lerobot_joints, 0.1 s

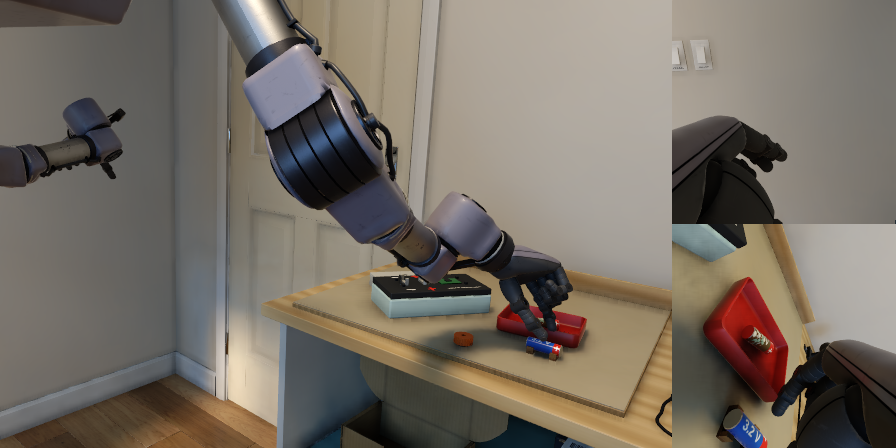R joints -15 36 76 -25 -42 46, 353 -653 856, -14 -55 -83, 91 -40 11, 17, tips 15 24 124, 22 68 125, 5 44 74, -11 40 66, -27 38 59. L joints 1 3 98 -48 -64 103, 517 407 1005, 61 14 -78, -8 -97 -24, 96, tips 15 12 123, 26 -105 124, 5 -106 125, -16 -106 122, -40 -102 103. Torso joints 655. Base. Camera -479 -624 1151, 91 36 -20, 37 -93 5
{"right_j1.pos": -14.8, "right_j2.pos": 35.7, "right_j3.pos": 76.0, "right_j4.pos": -24.7, "right_j5.pos": -42.0, "right_j6.pos": 46.4, "right_grip.pos": 18, "right_thumb_x.pos": 15.0, "right_thumb_y.pos": 24.1, "right_thumb_z.pos": 124.0, "right_index_x.pos": 22.4, "right_index_y.pos": 68.3, "right_index_z.pos": 125.3, "right_middle_x.pos": 5.0, "right_middle_y.pos": 43.7, "right_middle_z.pos": 74.1, "right_ring_x.pos": -11.3, "right_ring_y.pos": 40.3, "right_ring_z.pos": 65.6, "right_little_x.pos": -27.1, "right_little_y.pos": 37.8, "right_little_z.pos": 59.1, "left_j1.pos": 1.0, "left_j2.pos": 3.3, "left_j3.pos": 98.2, "left_j4.pos": -48.2, "left_j5.pos": -63.5, "left_j6.pos": 102.5, "left_grip.pos": 100, "left_thumb_x.pos": 15.0, "left_thumb_y.pos": 12.0, "left_thumb_z.pos": 123.1, "left_index_x.pos": 25.9, "left_index_y.pos": -105.4, "left_index_z.pos": 124.4, "left_middle_x.pos": 5.0, "left_middle_y.pos": -106.2, "left_middle_z.pos": 125.3, "left_ring_x.pos": -16.1, "left_ring_y.pos": -106.4, "left_ring_z.pos": 121.7, "left_little_x.pos": -39.7, "left_little_y.pos": -102.0, "left_little_z.pos": 103.2, "t1.pos": 655.4, "forward.pos": 0.0, "left.pos": 0.0, "turn_left.pos": 0.0}

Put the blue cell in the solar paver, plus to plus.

{"right_j1.pos": -12.9, "right_j2.pos": 33.9, "right_j3.pos": 71.8, "right_j4.pos": -27.7, "right_j5.pos": -39.2, "right_j6.pos": 47.6, "right_grip.pos": 14, "right_thumb_x.pos": 15.0, "right_thumb_y.pos": 27.1, "right_thumb_z.pos": 124.0, "right_index_x.pos": 22.4, "right_index_y.pos": 64.3, "right_index_z.pos": 125.2, "right_middle_x.pos": 5.0, "right_middle_y.pos": 43.9, "right_middle_z.pos": 73.5, "right_ring_x.pos": -11.5, "right_ring_y.pos": 40.3, "right_ring_z.pos": 65.8, "right_little_x.pos": -27.4, "right_little_y.pos": 37.7, "right_little_z.pos": 58.6, "left_j1.pos": 1.0, "left_j2.pos": 3.4, "left_j3.pos": 98.2, "left_j4.pos": -48.2, "left_j5.pos": -63.5, "left_j6.pos": 102.5, "left_grip.pos": 100, "left_thumb_x.pos": 15.0, "left_thumb_y.pos": 11.9, "left_thumb_z.pos": 123.1, "left_index_x.pos": 25.9, "left_index_y.pos": -105.4, "left_index_z.pos": 124.4, "left_middle_x.pos": 5.0, "left_middle_y.pos": -106.2, "left_middle_z.pos": 125.3, "left_ring_x.pos": -16.1, "left_ring_y.pos": -106.4, "left_ring_z.pos": 121.7, "left_little_x.pos": -39.7, "left_little_y.pos": -102.0, "left_little_z.pos": 103.2, "t1.pos": 655.5, "forward.pos": 0.0, "left.pos": 0.1, "turn_left.pos": 0.0}
